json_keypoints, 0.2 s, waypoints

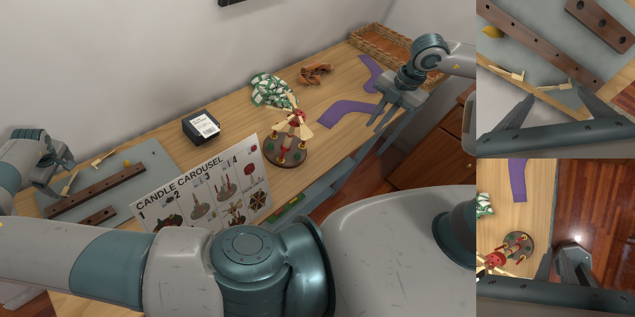R 497 -287 296, 1 1 -100, -89 -45 -1, 19. L 568 731 64, 20 14 -97, -92 35 -14, 112. Base. Camera -1 299 885, 57 -17 -80, -18 -98 9
{"right": {"points": [496.2, -287.6, 415.9, 514.7, -277.9, 296.1, 480.2, -295.4, 295.6]}, "left": {"points": [543.6, 714.7, 180.4, 506.7, 754.2, 54.7, 628.5, 707.7, 73.3]}, "base": [0.0, 0.0, 0.000]}

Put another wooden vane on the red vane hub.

{"right": {"points": [496.3, -287.7, 415.8, 514.8, -277.9, 296.1, 480.3, -295.5, 295.5]}, "left": {"points": [549.4, 714.4, 159.3, 512.1, 754.9, 33.9, 633.6, 707.3, 51.6]}}
